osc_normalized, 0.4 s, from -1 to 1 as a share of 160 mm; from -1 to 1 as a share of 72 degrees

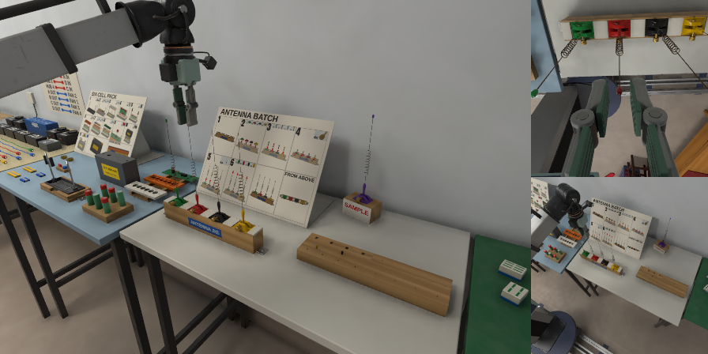R 230 627 304, 0 0 -100, 100 0 0, 19. Base. Camera 796 122 476, -51 76 -41, 83 55 -2

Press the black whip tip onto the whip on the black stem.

[0.208, 0.184, 0.159, 0.000, 0.000, 0.000, 0.47, 0.000, 0.000, 0.000]
